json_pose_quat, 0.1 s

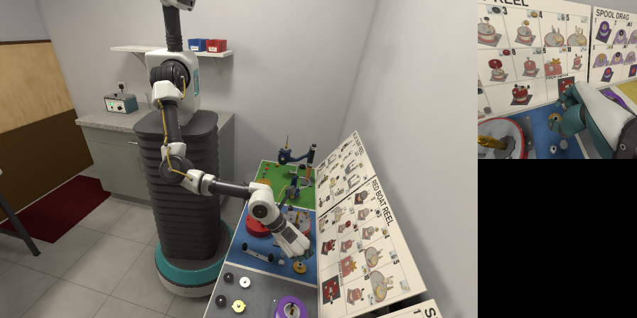R 516 -514 88, 35 31 -89, 65 -76 -1, 16, tips 15 25 124, 16 69 125, 6 44 74, -10 40 66, -22 39 60. Base. Camera 334 -1015 712, -6 86 -51, 100 8 2
{"arm": {"position": [0.516, -0.514, 0.088], "rotation": [0.086, -0.911, -0.336, -0.221], "gripper": 0.016, "thumb": [0.015, 0.025, 0.124], "index": [0.016, 0.069, 0.125], "middle": [0.006, 0.044, 0.074], "ring": [-0.010, 0.040, 0.066], "little": [-0.022, 0.039, 0.060]}, "base": [0.000, 0.000, 0.000]}

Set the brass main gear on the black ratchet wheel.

{"arm": {"position": [0.517, -0.521, 0.076], "rotation": [0.086, -0.911, -0.330, -0.232], "gripper": 0.017, "index": [0.015, 0.069, 0.125], "middle": [0.006, 0.044, 0.075], "ring": [-0.010, 0.040, 0.067], "little": [-0.021, 0.039, 0.060]}}
